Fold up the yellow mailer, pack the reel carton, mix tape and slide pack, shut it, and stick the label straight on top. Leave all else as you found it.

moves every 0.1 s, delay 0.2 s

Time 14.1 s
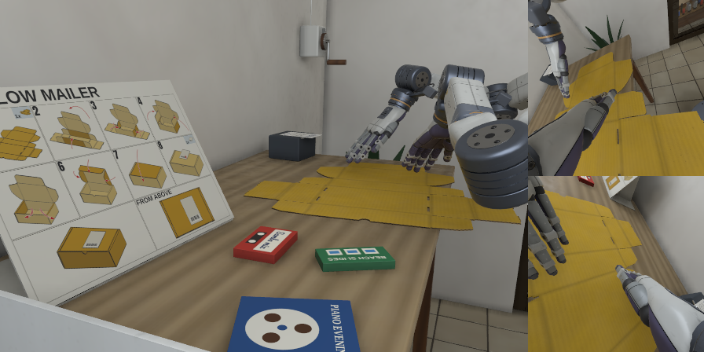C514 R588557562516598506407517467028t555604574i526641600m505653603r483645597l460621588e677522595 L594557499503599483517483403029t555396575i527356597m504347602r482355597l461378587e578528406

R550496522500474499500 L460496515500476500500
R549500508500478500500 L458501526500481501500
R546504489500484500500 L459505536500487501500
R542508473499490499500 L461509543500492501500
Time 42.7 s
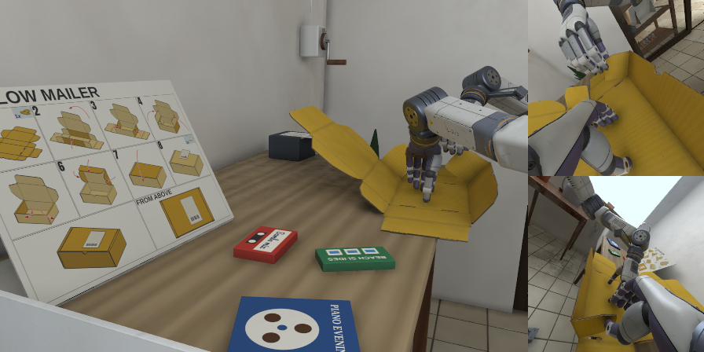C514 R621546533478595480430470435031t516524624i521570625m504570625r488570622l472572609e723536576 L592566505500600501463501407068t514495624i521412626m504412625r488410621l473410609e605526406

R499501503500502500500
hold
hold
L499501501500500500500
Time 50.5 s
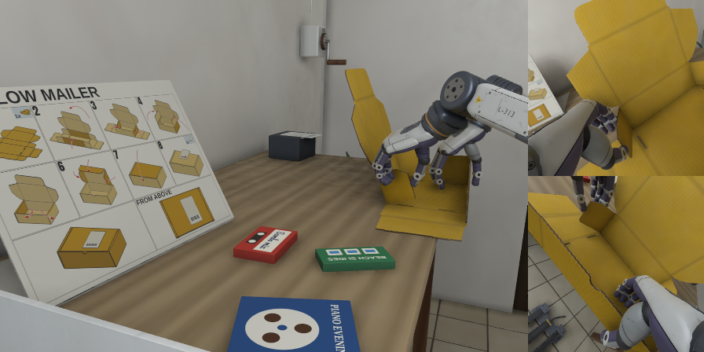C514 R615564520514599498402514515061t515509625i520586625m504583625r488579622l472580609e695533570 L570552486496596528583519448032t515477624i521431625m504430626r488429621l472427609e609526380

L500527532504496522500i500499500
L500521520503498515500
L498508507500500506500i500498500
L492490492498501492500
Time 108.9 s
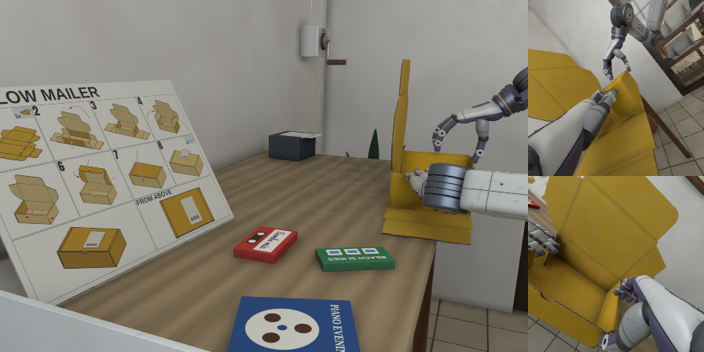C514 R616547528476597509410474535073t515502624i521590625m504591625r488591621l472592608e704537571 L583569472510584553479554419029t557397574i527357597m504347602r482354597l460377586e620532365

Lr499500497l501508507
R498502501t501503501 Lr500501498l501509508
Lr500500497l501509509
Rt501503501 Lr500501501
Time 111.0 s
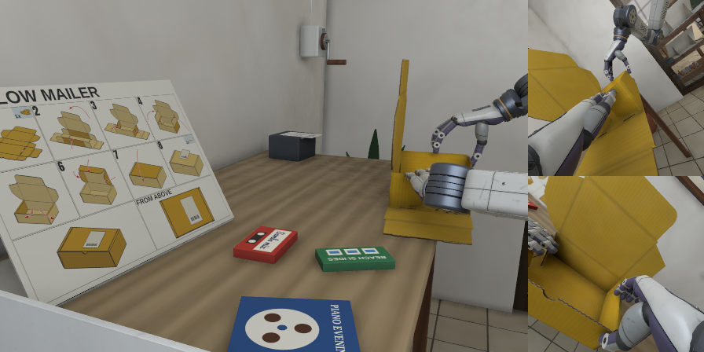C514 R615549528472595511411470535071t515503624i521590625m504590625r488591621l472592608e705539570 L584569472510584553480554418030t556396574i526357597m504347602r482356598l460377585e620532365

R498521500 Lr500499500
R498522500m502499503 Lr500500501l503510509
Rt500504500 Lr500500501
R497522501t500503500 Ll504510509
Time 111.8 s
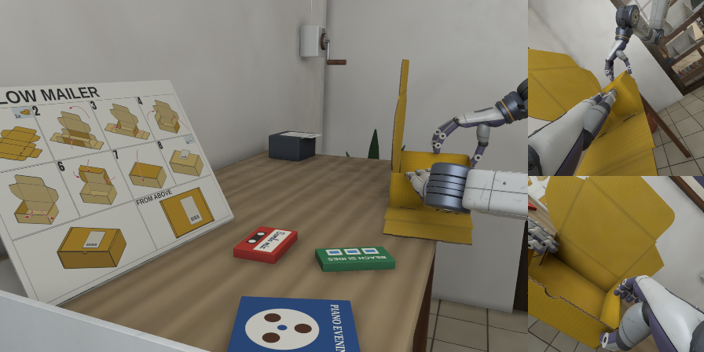C514 R616549528470595512412467535071t515505624i521590625m503592625r488591621l472592608e707540570 L584569472510584553480554418030t556396574i527356596m504347602r482354596l461377585e620532365

Lr500501501
Rm503495504
Rm503494504
Rt500501500 Ll502510509
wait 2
Rt500501501m502494504
Ll501509509
Rm502493503
Rt500499500m502494503 Lr500499499l501507507
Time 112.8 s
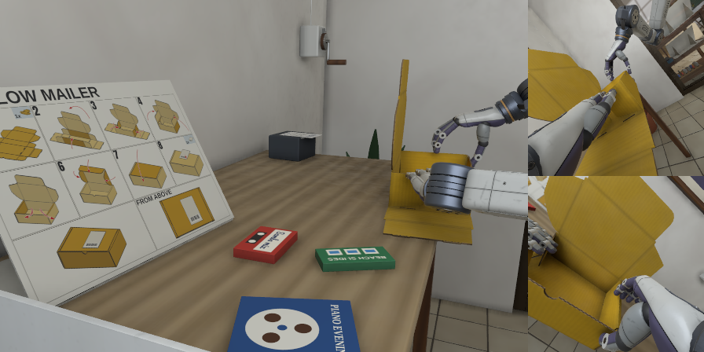C514 R615549528469594512413467536072t515504625i521590625m504591625r488591621l472592608e707540570 L584569472510584553480554418030t556396574i527356596m504347602r483355597l461378586e620532365

Rt500504500i500497500m501498501r500494500l500495501 Lt502501500i502503503l499495496
Rt500510500i500494500m500497500 Ll499494494
Rt500515500i500492500m500496500 Lt503501500i502504504l499495495
Rt501511500i500496501 Lt503501500r499503503l499496495
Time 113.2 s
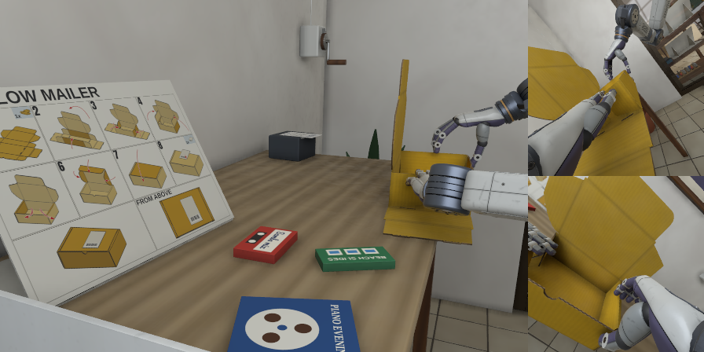C514 R615550528470595512412467535070t515505625i521587625m503592624r488586621l473588609e707540570 L584570472511585552480553418031t556397574i527355594m504347602r483352593l461381590e620531365

Rt501508500i500498500r500497500l500498500 Li502503504
Rt501505500i500501500 Lt502500500i502503504l498496494
R498511501498499495500t501504500r500499500l500499500 Lr499505505l498496494
R501499500499500498500t501501500i500504500m501495503r500503500l500503500 Lt499499500i502505505l498495493
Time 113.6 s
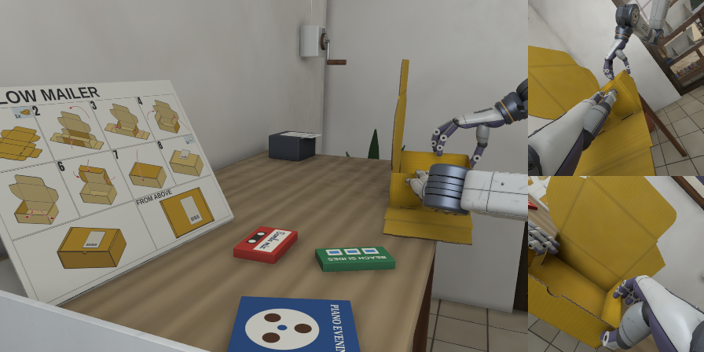C514 R615550528471595512412468535066t514507625i521583626m503593622r488583621l473585609e707540570 L584571472512585551480553417031t557397574i526355595m504347602r483352594l461380590e620531366

R502481500499500500500t500498500i500505500m501496503r500506500e493493503 Lt498499500i502505506l498495493
R501461499499500501500t500497500i500505500r500506500l500505499e482486504 Lt498499500r498507508l497495492
R497461498500492499500e485481508 Lt500501500l497496492
R492481494502480496500e497481513 Lt501500500r498509510l498496492
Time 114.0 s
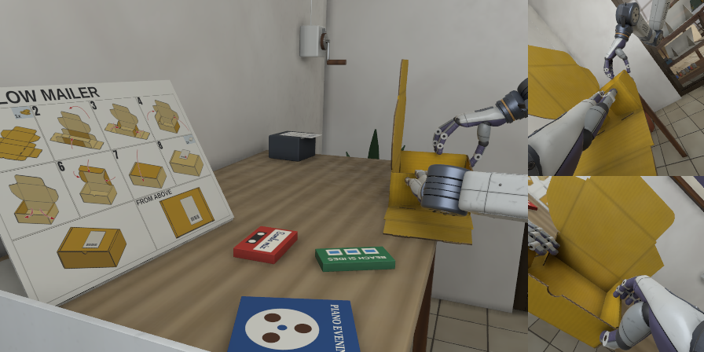C514 R616543528469594512412467535068t515506625i521588626m504589625r488588621l473589609e704537571 L583571472512585552480553418029t556396574i527356596m504347602r483352592l461379588e620532365

R488500493502470494500 Lt499500500i502504505l498496493
R486506492502466494500l500501500 Lr499509510l499498495
R486506492502466494500 Lt499500500r499509510l499498496
R485506491502466495500l500499500 Li502503503r499510511
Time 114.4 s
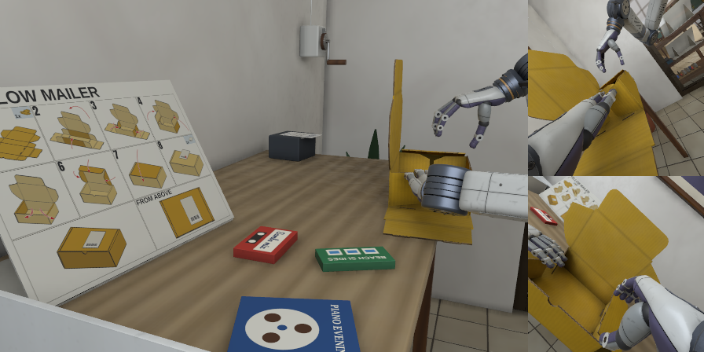C514 R612539525473596505404473503070t515504625i521589626m504589625r488589621l473592608e704530576 L584570472512584552480554418030t555396574i527356597m504347602r482353594l460376582e620532365

R485506491502466495500l500499500 Lt499499500i502503503r499508509
R485506491502466494500 Ll499498499
R485507491502465494500l500499501 Lt500500501i502504504r499508509
R485506490502466494500 Lt501501500r499509510l499499500
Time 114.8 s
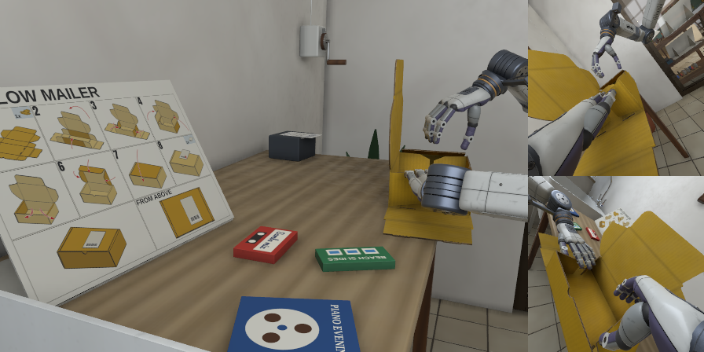C514 R607541521480598497411481458070t515504625i521589626m504589625r488590621l473591608e701523579 L584570472511584552480554418029t554395574i527357597m504347602r482353595l460376580e620532365

R485507490502466495500l500500501 Li501504503
R485506490502466494500l500501500 Lr499510511l499499500
R484517491503468494500 Lt496498500i501503503r499511511l499500500
R481530492504473494500 Lt497499500i502501502r499511512l499500500
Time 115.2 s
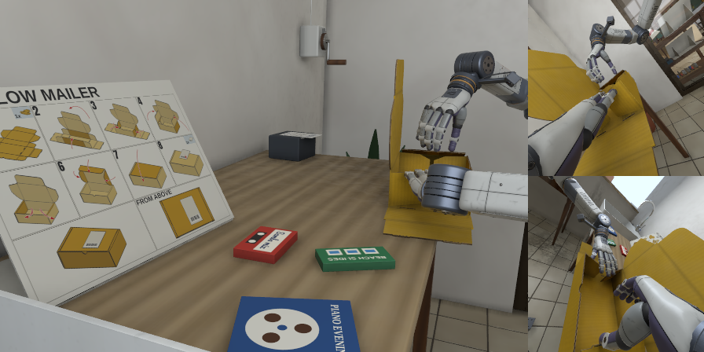C514 R603543517489599494434488426070t515504625i521589626m504589625r488590621l473590609e689520575 L584570472511584553480554418029t557397574i527358598m504347602r482353595l460376582e620532365

R481547495505481495500 Lt498499500l499500500
R482556499505491496500 Lt501501500r499511511l499500501
R488552501504497498500 L500500502t502501500r499510511
R493537501 L501490504l499500501e493489499
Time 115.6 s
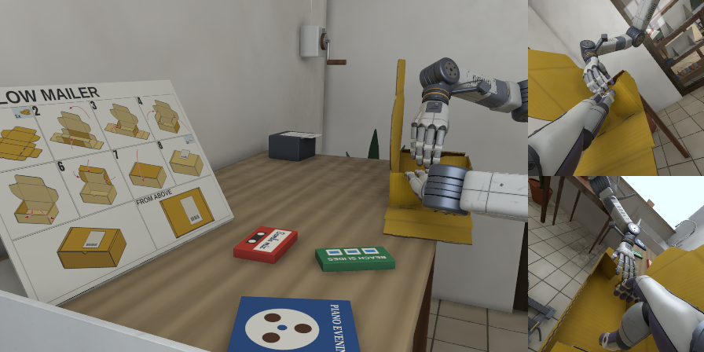C514 R596555515499600497461497408070t515504625i521589626m504589625r488590621l473591609e678522565 L584570472511584553480554418028t553395574i527357597m504347602r482354596l460376583e620532365

R498520501 L501477504i501502502r499510510l499500501
R500512502501501500500 L499466500t501500500i499500501r500510508
R501512502t499502500 L498469485498498499500i498498498r501500500l501500500
L498481463498495499500i498498498r501494494
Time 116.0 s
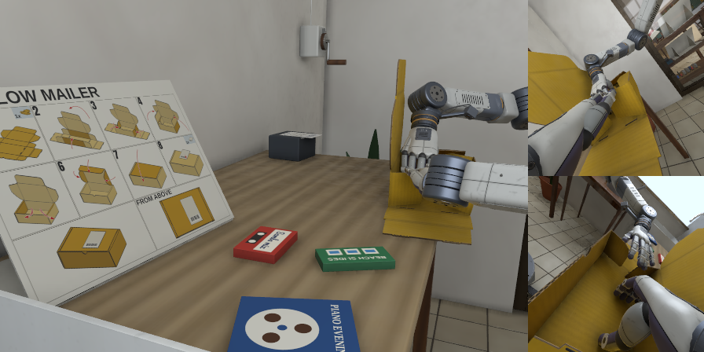C514 R594566515499600499462499408071t516502624i521589626m504589625r488590621l473591609e677525563 L584564473511585551480552417028t555396574i529359600m504347602r482364607l459376584e618527364

Rt499503500m500501501 L500494445498493499500r500492492l501500500
L500499437499492500500i500501500r500494493l500501501e530472452
Rt498503500 L500500452499493500500r500495495l500501501e523474465
Rt498504500 L499501476r500497497
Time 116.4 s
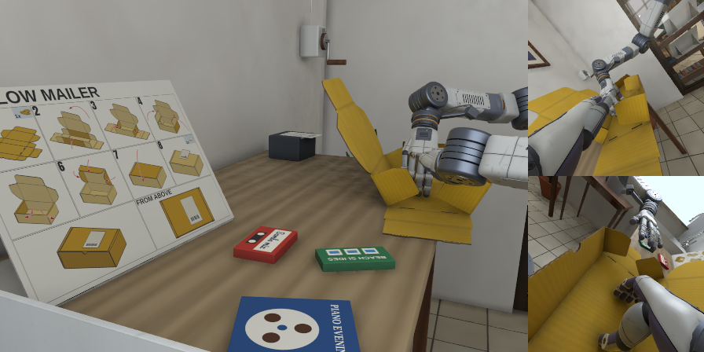C514 R594566515499600500461499408071t516503624i521589625m504589625r488590621l473591609e677525563 L584557457508586550486550415028t556396574i526359600m504347602r482359602l460376584e625518348

Rm500502501 Li501495494
hold
Rt498505500 L498502501
hold
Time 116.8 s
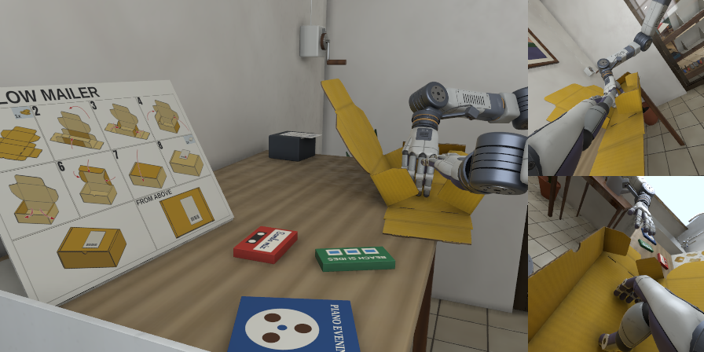C514 R594566515499600499461499408071t516503624i521589626m504589625r488590621l473591609e677525563 L584557448505587550490550414027t556396574i527361602m504347602r482355598l460377585e628514344

Li500497496
Rt498505501i499500500 L498502501i500501500
Rt498506501 L497502500i500497496
hold
hold
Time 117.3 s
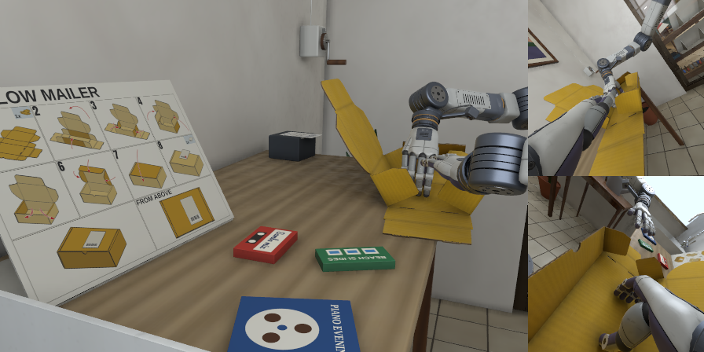C514 R594566515499600500461499408071t515503624i521590625m504589625r488590621l473591609e677525563 L584557448505587550490550414027t556396574i526361602m504347602r482355598l460377585e628514344

Li500497496
Rm500502502 Li500501500
Rt497506501
Lt512510505i499505504m500503503
Rt497507500 Lt523536522i497514511m500515512r501506507l501501502
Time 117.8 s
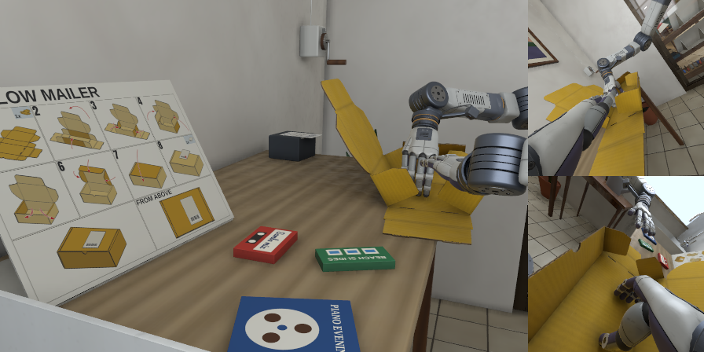C514 R594566515499600500461499408071t516503624i521590625m504589625r488590621l473591609e677525563 L584557447505587550490550414027t556396574i526361603m504347602r482355598l460377585e628514344

Ri501500500 Lt511565539i496524516m500526518r503512512l503504505
Lt475586544i496524514m500536518r504528520l507510511
Rm499502501 Lt445580528i498515507m500529510r504525515l510516514
Lt451548511m500520505r502518509
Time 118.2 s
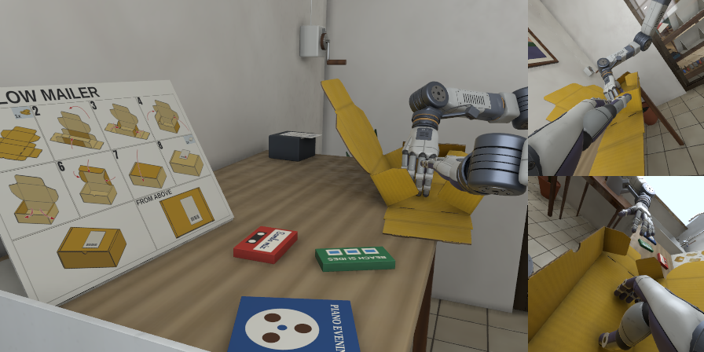C514 R594566515499600499461499408071t515504625i521589625m504590625r488590621l473591609e677525563 L584557448505587550490550414062t570458614i522389622m504374620r485370611l464382591e628514344

Lt473527498r501512504
Rt497507500 Ll502503502
Lt492506498
hold
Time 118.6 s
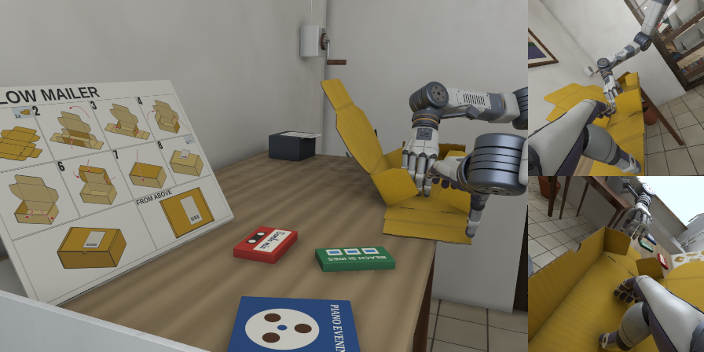C514 R594566515499600500461499408071t515504624i521589625m504590625r488590621l473591609e677525563 L584557447505587550490550414096t521510624i521394624m505394625r487392621l471395602e628514344

Rt497507500
Rm500501501
Rt497508500
hold
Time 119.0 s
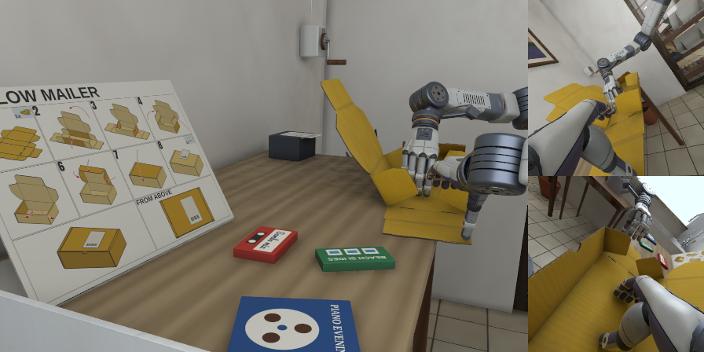C514 R594566515499600499461499408069t514505624i521590625m504589626r488590621l473591609e677525563 L584557447505587550490550414096t515512623i521394624m505394625r487393621l472395602e628514344

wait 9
Rt496509500m499500502
hold
hold
hold
hold
Rt498507500m500501501
hold
Rt499507500
hold
Rt499506500
hold
hold
Rt499506500
hold
Rt500505500
Rm499500501
hold
hold
hold
hold
Rt500505501m499501501
hold
hold
hold
Rt501505500
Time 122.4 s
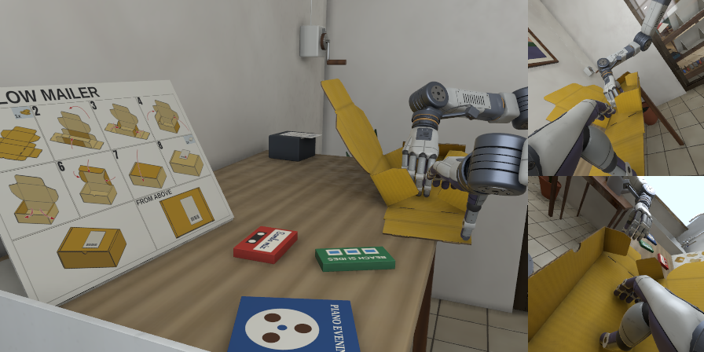C514 R594566515499600500462499408070t515505624i521590625m504589625r488590621l473591609e677525563 L584557447505587550490550414096t515512623i521394624m505394625r487393621l472395602e628514344

hold
Rt501504500
hold
hold
Rm500502501
hold
Rt502504501
hold
hold
Rm499502501
hold
Rt502503500
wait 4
Rt502503500
Ri499500500
hold
hold
Ri500499500
Rt502502501m498503502
hold
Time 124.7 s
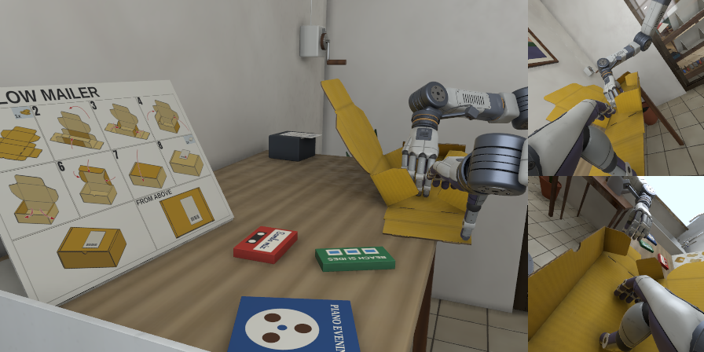C514 R594565515499600500462499408069t515504625i521589625m504589625r488590621l473591609e677525563 L584557447505587550490550414096t515512623i521394624m505394625r487393621l472395602e628514344

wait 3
Ri500501500m499504501r500501500l500501500 L491503510490504501500t500488502i500510502m499507500r500508500l500505503
R500512502m499505501 L484504520481507503500t500484502i500516502m499512500r500513500l500509505
Rt503501500 L478503526475508505500t500486501i500514501m500512500r500512500
R501510502 L478505525474508505500t500497500i500503500m500510500r500505500l500509504
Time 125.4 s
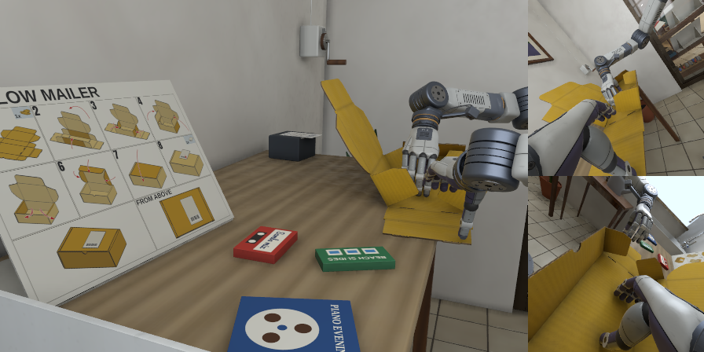C514 R594565515499600500462499408070t515504625i521589625m504589625r488590621l473591608e677525563 L582558450506592539485540409085t515502625i521404626m504401625r487401621l472400605e623515349

R501499499 L479507522476507504500t500498499i500502499m500505500r500505500l500504502
R501484496500501500500m498505501 L482511519480507504500t500499500i500500499m500500499r500504500l500503501
R501464493t500499500 L488516514486505503500t500487500i500506500m500501500
R503448493t498499500m501499499e494478508 L494518509492504502500t500499500i500501500l500501500
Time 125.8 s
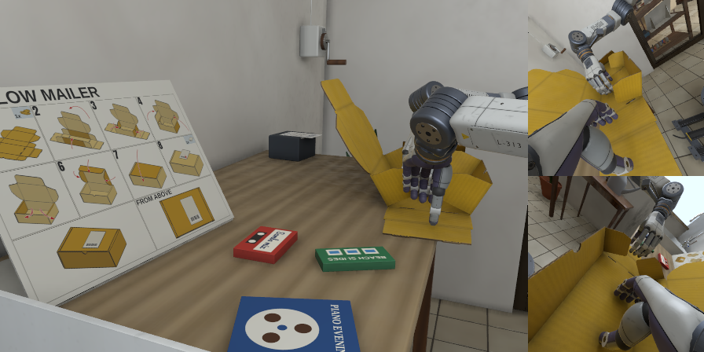C514 R594564514500600500462499408071t517505625i521590625m503593626r488590621l473591609e677524563 L574561458502600508474508404071t515496625i521410625m504409625r488409621l472408608e610515366

R504442493m501497499e492473508 L498518504496502502500
R505447494500502500500m501497499 L499516501i500498500
R513463496500513498500 L499513500t500503500
R522484500501526496500 Lt499503500
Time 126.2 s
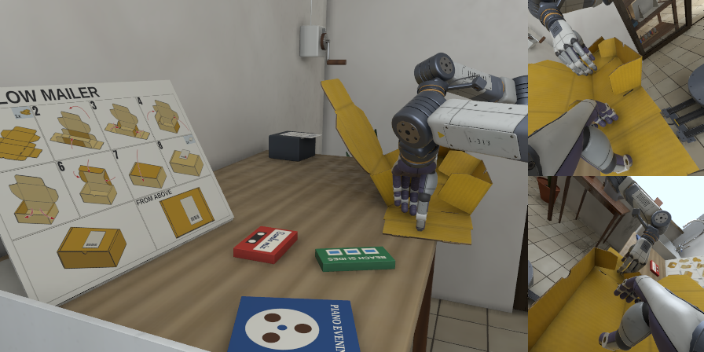C514 R595543512498600500461499408071t515504625i521590625m503591625r488590621l473591609e674515566 L572566461499600500470500405067t516494625i521412625m504411625r488410621l473412610e608516372

R526497502502534495500
R526498501502535495500 Lt498503500i500498500
R524497499502535494500
R523497498502535494500 Lt498503500m499498501
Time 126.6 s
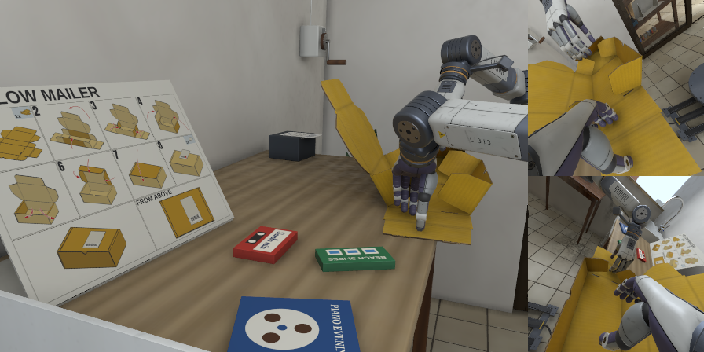C514 R607538511505600502424505435071t515504625i521590625m504591625r488590621l473591609e683514574 L572566461499600501470500405067t516494625i521412625m504412625r488410621l473412610e608516372

R521497497503535494500 Lt497504500i500497500
R520497497503536495500m500499500 Lt497504499
R518497497502536495500 Li499496500m499497501
R517498497502534495500 Lt497504499
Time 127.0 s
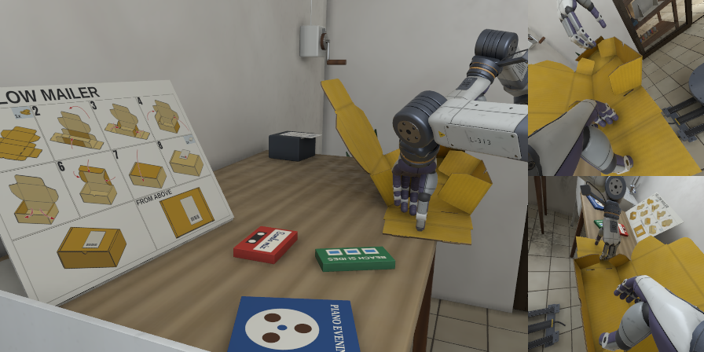C514 R616536511511599501405511472071t515504625i521590625m504590625r488590621l473591609e685512576 L572566461499600500470500405067t516495625i521412625m504412625r488410621l473412610e608516372

R512504498502526495500
R506514499501517497500 Li500496500
R501537500500508498500 Lm499497501
R498555500e513523499 Lt497503500
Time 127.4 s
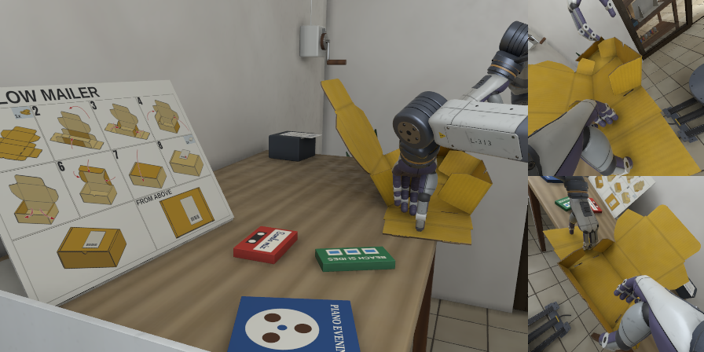C514 R621537509516599498402516509071t515504625i521590625m504590625r488590621l473591609e682512574 L572566461499600501470501405069t515496624i521411626m504411625r488410621l473412610e608516372

R494553502
R488536504 Lt497504500m498496501
R479525508
R473522509
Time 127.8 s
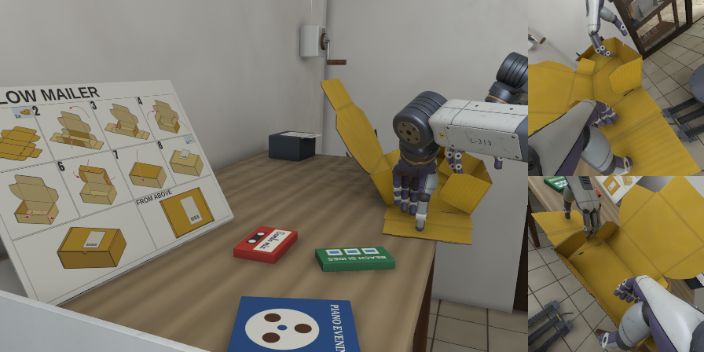C514 R619556510517599498402517511071t515504625i521590625m504590625r488590621l473591609e686520573 L572566461499600501470501405070t515496624i521410626m504411625r488410621l473412610e608516372

R477518508 Li500497499m499496501
R486514505
R494515502 Lt498503500
R496517501 L499512498499500499500i500502500
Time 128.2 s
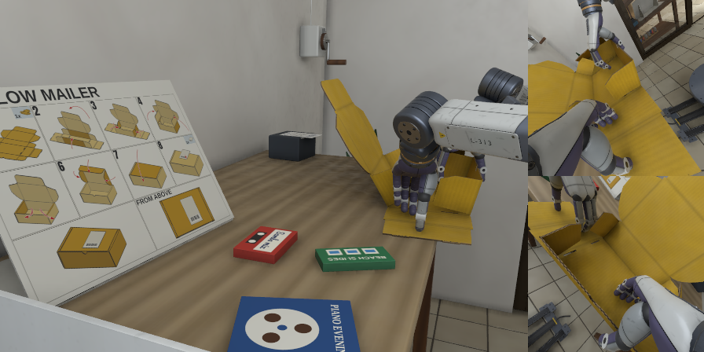C514 R613562513517599498402517511072t515503624i521590625m504590625r488590621l473591609e685522571 L572566461499600501470500405072t515496624i521408625m504411625r488410621l473412610e608516372

R497514500 Li500503501m499495502
L500508498
Rt500502500m500502500 L502487497501499498500m500495502e501491491
R500509501i501503500 L506462496505497498500t500501500e503484482
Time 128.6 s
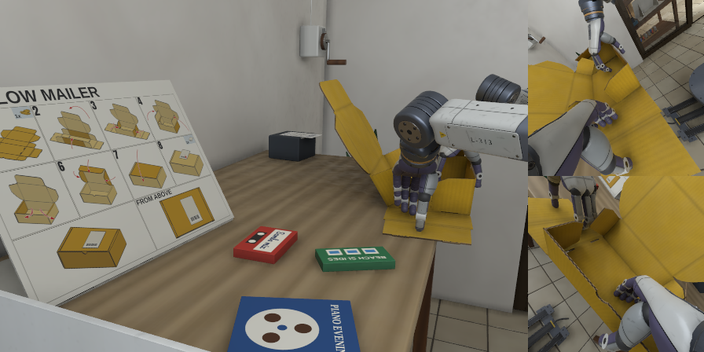C514 R612564513515599498402515511070t515503624i520587625m504588625r488590621l473591609e686524571 L572565460499600501470500404073t513498624i521410626m503410625r488410621l473412609e608516372

Rt500502500i501505500m501503501 L512445495515492497500t502498500m501500500e512484467
Rt500502500i501507500m501504501 L520446493524487496500t502497500m501503499e525490454
Ri501507500 L523454491529485495500m501504499e534491448
Ri501507500m500504501 L521459492528485495500e536491453
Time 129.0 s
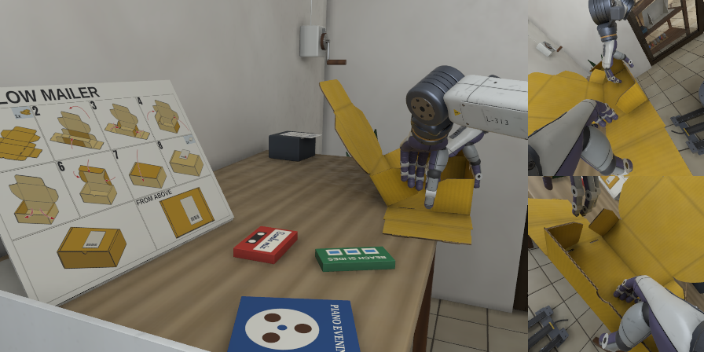C514 R612564513514599498402514511068t515504624i521586625m504589625r488590621l473591609e686524571 L578546459502597523483523404072t515496624i521411626m504409626r488410621l473412609e612511360

Ri501508500 L513474495519490496500
L505489499
Ri501508499
Rt499500500i501509499 L497502501
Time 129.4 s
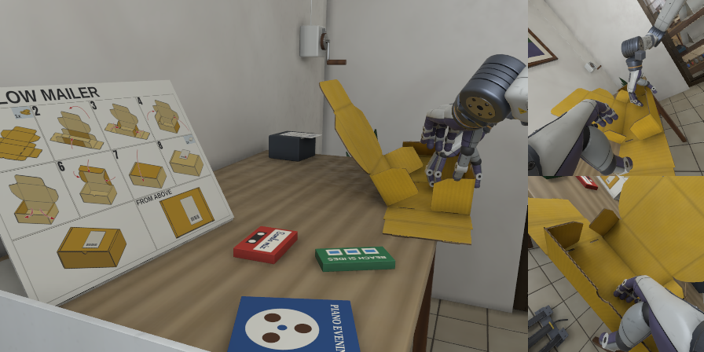C514 R612564513514599498402514511069t515505624i521587626m504590625r488590621l473591609e687524571 L583536458502590543494543410070t515496624i521411626m504411626r488410621l473412609e622509348

hold
Ri501509499m500504501 Lt505498501i500497499m500499500
Ri501509499 Lt530482500i502482496m500490500r500496500l499496499
Rt500499500 Lt552456488i503467489m500468497r499486499l498494498
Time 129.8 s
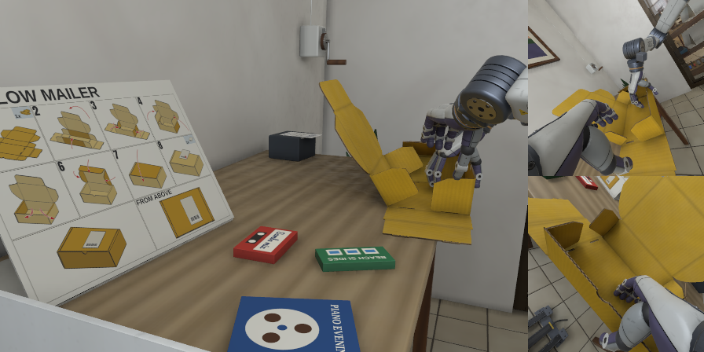C514 R612564513514599498402514511070t515504624i521589625m504589625r488590621l473591609e687524571 L583536458502590544494544410070t519494625i521408625m504410626r488410621l473412609e622509348

Lt550434469i505457478m500449485r497465491l493482491
Lt518425455i504469480m500456482r496459483l490473482
Lt490442462i502483486m500475485r497469483l490475481
Ri500506500 Lt480467478i501493493m500489491r498484489
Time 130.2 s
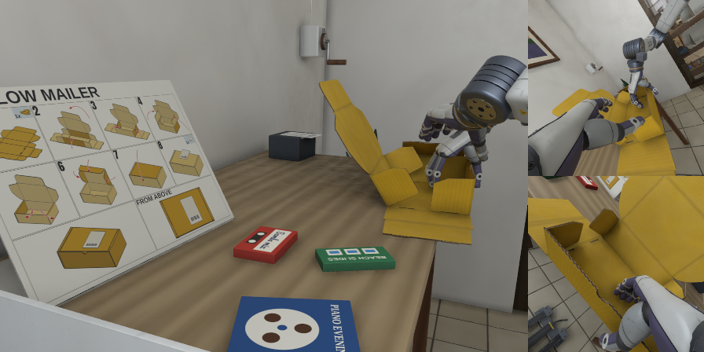C514 R612564513514599498402514511072t515503624i522591625m504589625r488590621l473591609e687524571 L583537458502590543494544410052t576430597i526365606m504360614r485376613l467396602e622509348

Rt501500501m500505502 Lt490489493i501495494m500493493r499492493
Lt493496499m500495495r499494495l499496495
Rt501498500i500509499m500508501r500503500l499503499 L492507504499501494500m500497497r499495495l499496496
R500509501500500496500t500498500 L482518510498502483500t497498499
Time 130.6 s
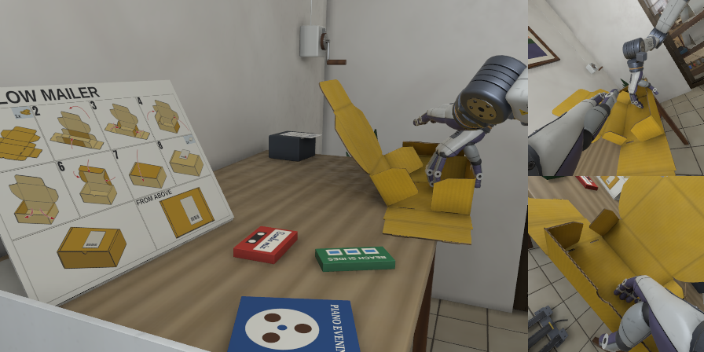C514 R612564513514599498402514511073t515502625i521592626m504589626r488590621l473591609e687524571 L583537458503590543495544410030t558397575i527357597m504347603r483356599l461382591e622509348

Rm500509501r500502500 L474527516496504473500l500499498
Ri499502499m500509501 L470530518495504470500l500500499
Ri499502500m500504501r500496500l500497501 L473527516496504473500
Rt500506500i499497501m500499500r500494500l500496501 L480524513497503478500l499496495
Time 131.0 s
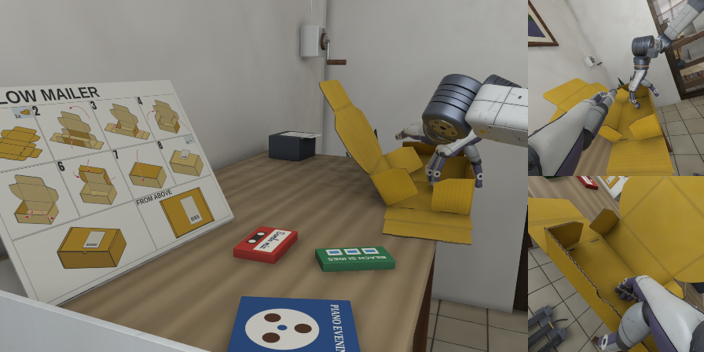C514 R612564513514599498402514511079t515500625i521598625m504589625r487593621l472594608e686523571 L575546463535586538504539408029t556396574i527357597m504347602r482355597l461381591e613517362

Rt500511500i500493501m500498500 L490524509498502486500t501500500
Rt500512501i500492501m500498500r500498500 L500526505498501493500e497507512
Ri500492501m500497500r500497500l500498501 L507527501500500500500t501500500
Rt500503500m500496500r500496500l500496501 L510524498502500507500t499500500
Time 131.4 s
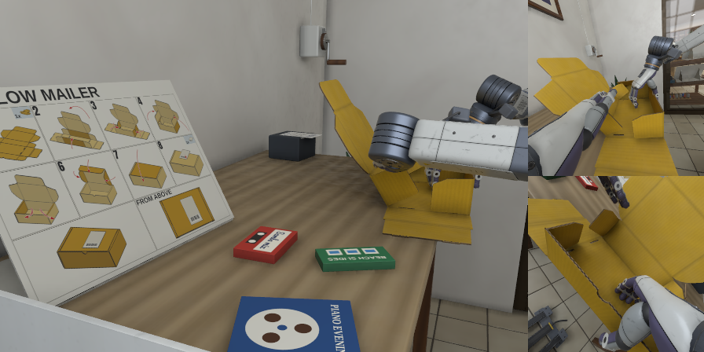C514 R611564513514599498402514511067t515509625i521595625m504587625r488587621l472590609e686524571 L573555466551579534508535407030t557397574i527357597m504347602r482355597l461380589e609522375

Rt500499500m500497500 L513522498505500514500
Rt500497499i500494500m500499500 L514522499507500521500t499500500
Rm500499500r500498500l500498500 L515522500509500525500r500504505
L515521500509500525500r499505506
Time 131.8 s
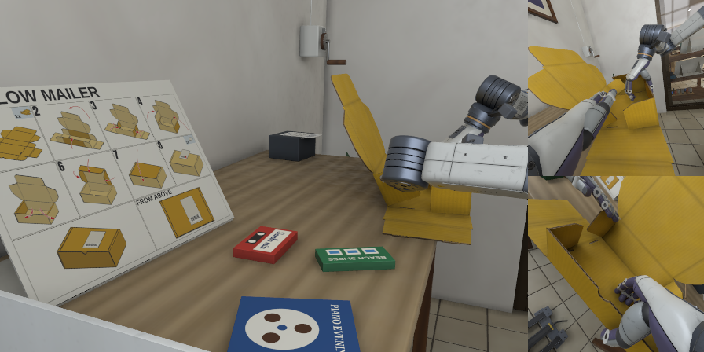C514 R611564513514599498402514511066t515509625i521595625m504584625r488584621l472586610e686524571 L577562466537584540502543410029t556396574i527357597m504347602r483351592l461380588e614525369

Rt500499500 L514520499507500521500r499506507
Ri500494501 L513518500504500516500r499506507e515506486
Rt500499500m500501500 L511515502502500510500e510503491
L509513505501500505500r501506507
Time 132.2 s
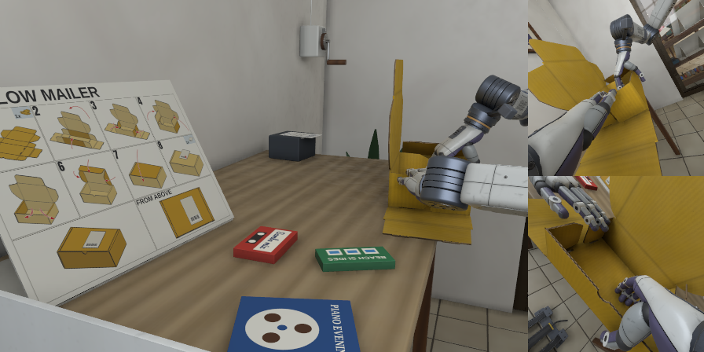C514 R611564513514599498402514511068t515507624i521596624m504583625r488582621l472584610e686524571 L581569466512586550488551415029t555396574i527357597m504347602r481353594l461380588e622530361

R502496500 L506511506
R502472500i500495501 Li500501502r504506508
R501449501t500496500i500498501m500508500r500511500l500505499e486474504 L503508502i501501502r505507508
R500436501t500495500l501508499 Lr505508509
